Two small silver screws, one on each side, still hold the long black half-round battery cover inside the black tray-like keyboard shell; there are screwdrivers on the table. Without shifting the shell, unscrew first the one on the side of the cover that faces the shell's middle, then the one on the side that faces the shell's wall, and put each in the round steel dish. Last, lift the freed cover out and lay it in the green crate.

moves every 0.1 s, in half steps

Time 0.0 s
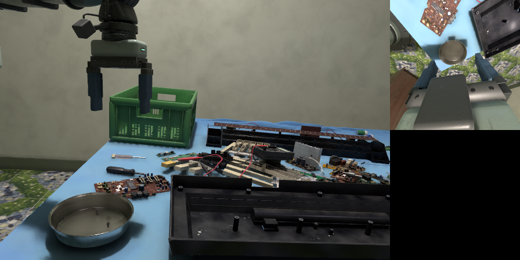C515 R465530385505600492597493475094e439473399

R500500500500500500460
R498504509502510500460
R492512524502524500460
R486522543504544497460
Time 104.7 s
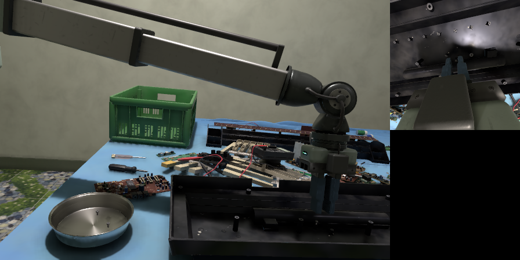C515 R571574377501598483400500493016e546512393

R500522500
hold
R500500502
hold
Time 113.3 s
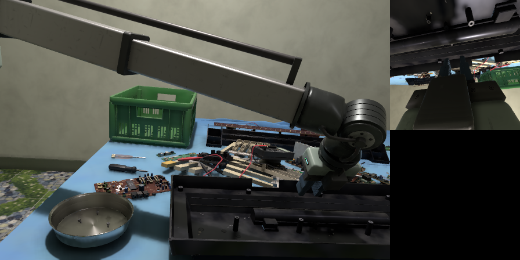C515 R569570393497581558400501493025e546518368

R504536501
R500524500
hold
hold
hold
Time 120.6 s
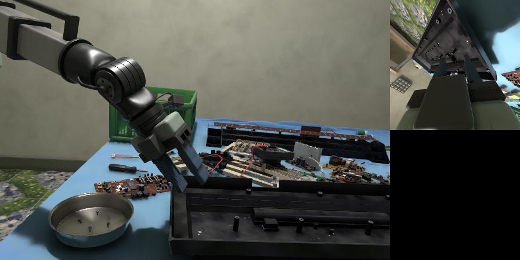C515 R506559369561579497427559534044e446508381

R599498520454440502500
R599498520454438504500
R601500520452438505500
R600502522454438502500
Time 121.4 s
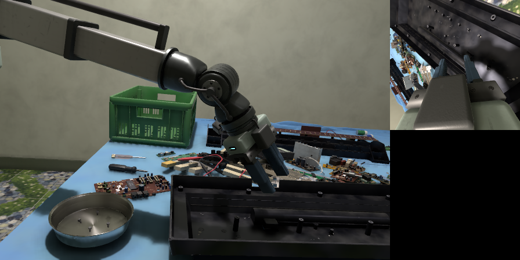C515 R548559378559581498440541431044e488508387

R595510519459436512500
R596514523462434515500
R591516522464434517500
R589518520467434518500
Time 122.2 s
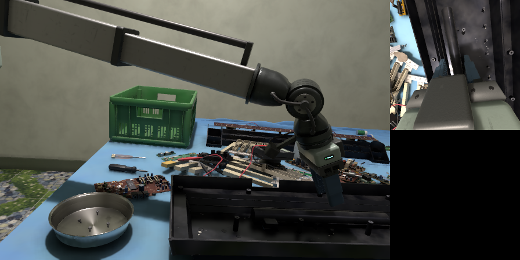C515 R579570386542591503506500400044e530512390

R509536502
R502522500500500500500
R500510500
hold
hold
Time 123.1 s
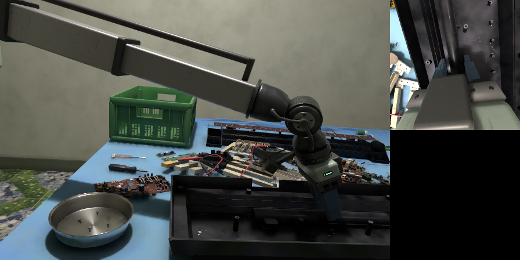C515 R579578386542591503507500400044e531520390

R500522500
R500520500
hold
hold
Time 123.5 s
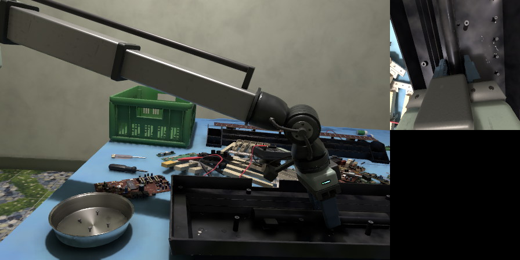C515 R579582386542591503507500400044e531524390

R500500500500500500460
R500500500500500500460
R500500500500500500460
hold
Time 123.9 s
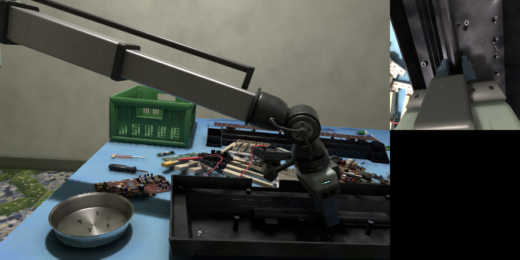C515 R579581386542591503507500400032e531524390

R500500500500500500466
hold
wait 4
R500486500
R500470500
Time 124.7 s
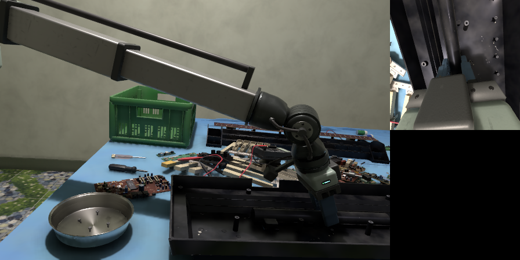C515 R579581386542591503507500400031e531523390

R498458500
R500450500
R500430500
R500412502
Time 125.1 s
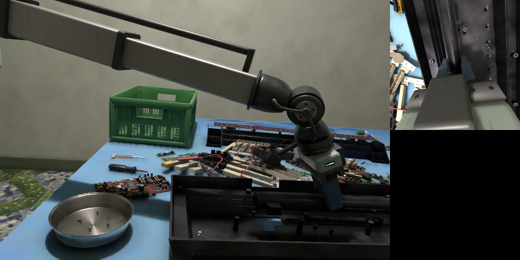C515 R579570386542591503507500400031e531513390

R494406509500498500500
R486404523500494502500
R468420549498488502500
R451438574497482505500
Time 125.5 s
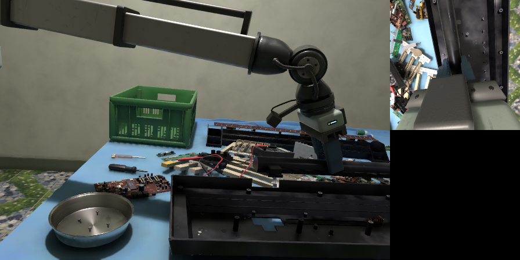C515 R576551391541591504511500401031e528496394

R436458591497476505500
R429472601497474507500
R426480607497472507500
R426480607499472506500
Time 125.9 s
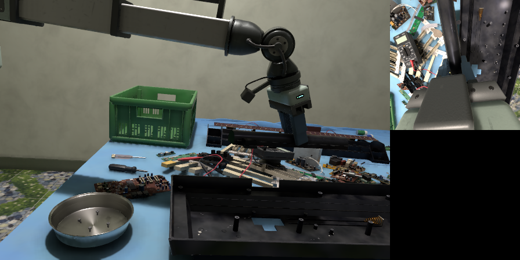C515 R561544411536593509528498404031e516489410

R427478609499472504500
R427478609499472504500
R427480609499472504500
R426482607501472504500
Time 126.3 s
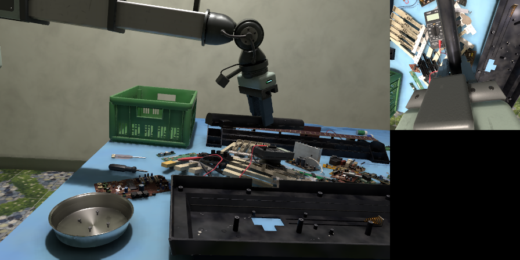C515 R546540433531594514547498412031e503484427

R426482607501472504500
R426482607501472504500
R427484609501472504500
R425486610500472502500
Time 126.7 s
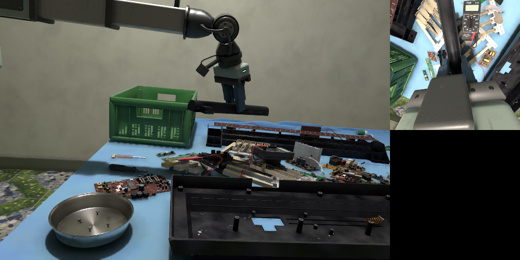C515 R533537452526595519562499421031e491480444

R427488609500472502500
R426488607502472502500
R427488609502472502500
R424490608502472502500
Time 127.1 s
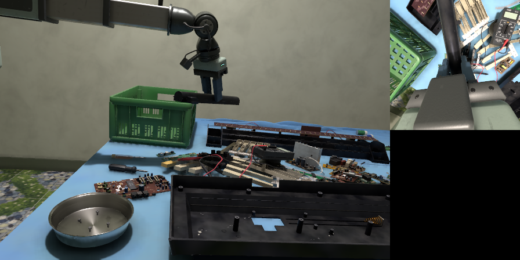C515 R515534478520595525578500437031e479478461

R425492610504472501500
R426494607504472501500
R427494609504472499500
R426494607504472499500
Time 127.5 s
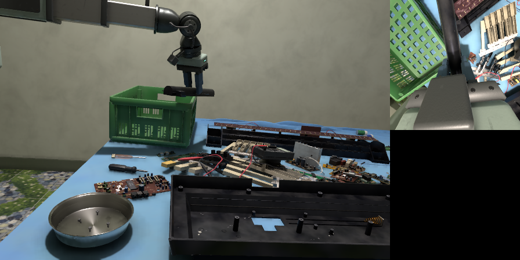C515 R500532500514594530589501454031e467477478

R425494610506472499500
R426494607506472499500
R428494607506472499500
R426492607506472499500
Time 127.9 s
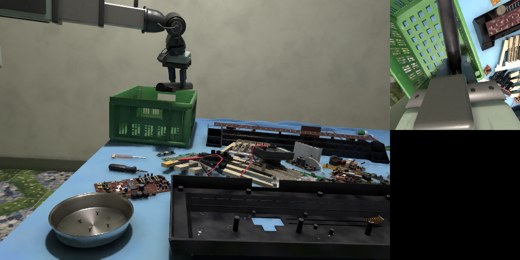C515 R484531522509593536596502473031e455477494

R425492610506472497500
R430494603508474497500
R439504589508478497500
R455514565506484499500
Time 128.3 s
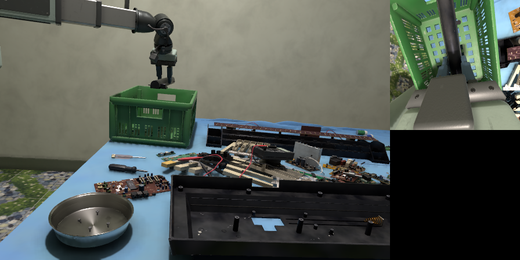C515 R470530543504591541600500491031e445477509

R476526535502490500500
R492530512
R500522500
hold
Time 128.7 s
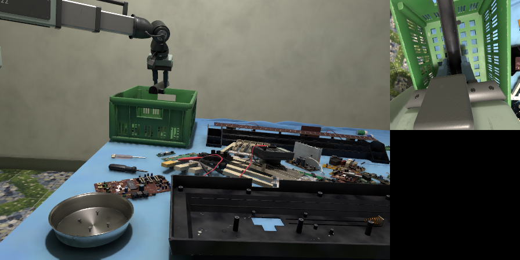C515 R466536548502591542600500495031e443482512

hold
hold
hold
R500522500
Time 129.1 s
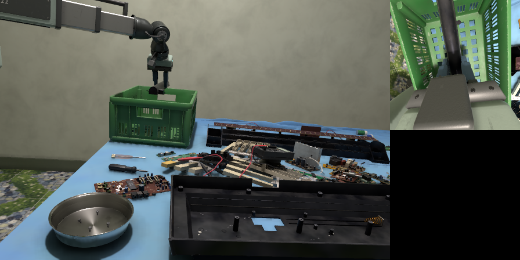C515 R466536547502591542600500495031e443482512

R500548500
R502574500
R500588500
R500600500
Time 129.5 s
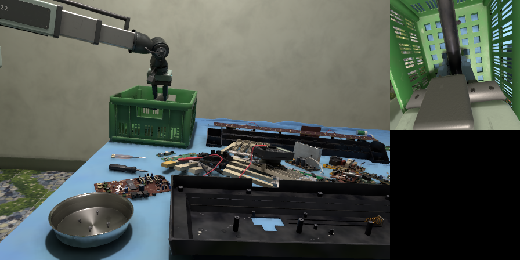C515 R467552548502591542600500495031e443494512

R500600500
R500596500
R500592500
R500572498
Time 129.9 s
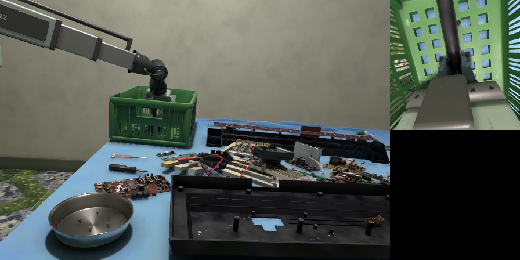C515 R466572548502591542600500495031e444511513

R500550498
R500534498
R500526500500500500520
R500514500
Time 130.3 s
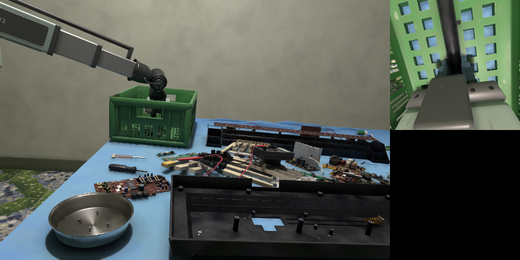C515 R466579547502591542600500495031e444519513

hold
hold
hold
hold
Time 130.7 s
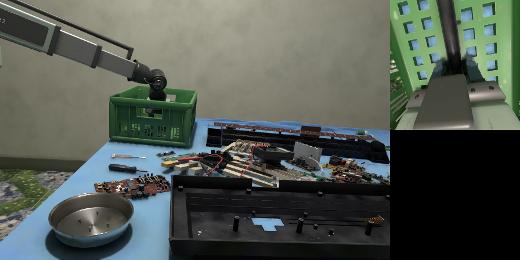C515 R466579547502591542600500495051e444519513

hold
hold
R500480500500500500540
R500456500500500500540
R500430500500500500540
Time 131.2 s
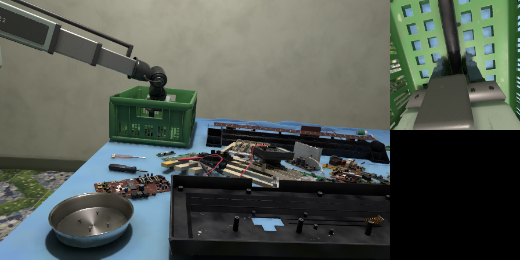C515 R466575547502591542600500495051e444515512

R500414500500500500540
R500394500500500500540
R500386500500500500537
R498382498502506500500
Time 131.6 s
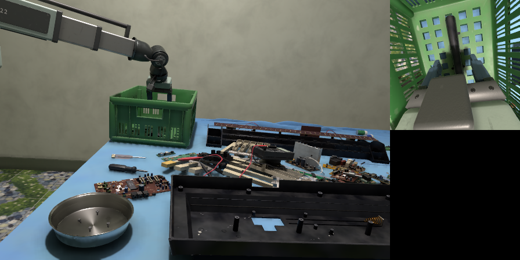C515 R466554547502591542600500495076e443497512

R493388495504514497500
R484398489508528497500
R475414484513542494500
R470436481517550493500
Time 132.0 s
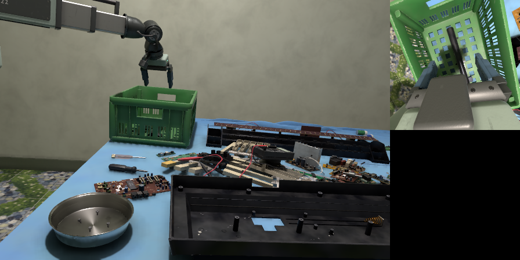C515 R464533545513588545597498476094e434480508

R470448479521550494500
R477462484519542494500
R483472487515532495500
R491486494508516499500
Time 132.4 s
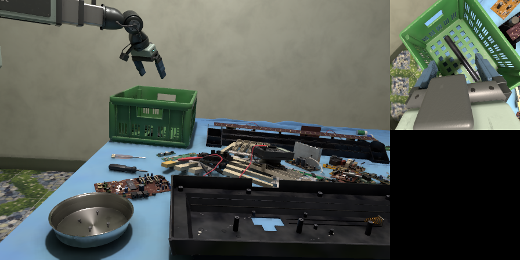C515 R458524542531582549585499448094e419476502

hold
hold
R500500500500500500500
R500500500
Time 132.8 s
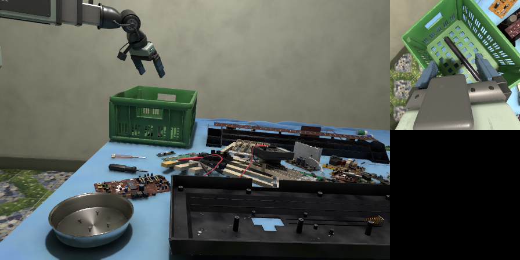C515 R458524541532581550584500446094e418476501

hold
hold
hold
hold
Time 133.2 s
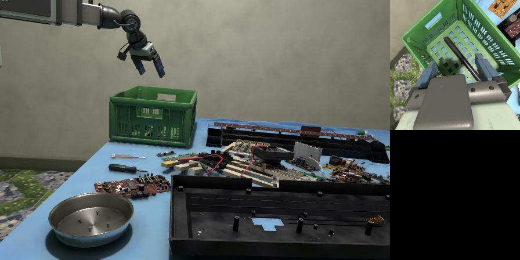C515 R458524541532581550584500446094e418476501

done
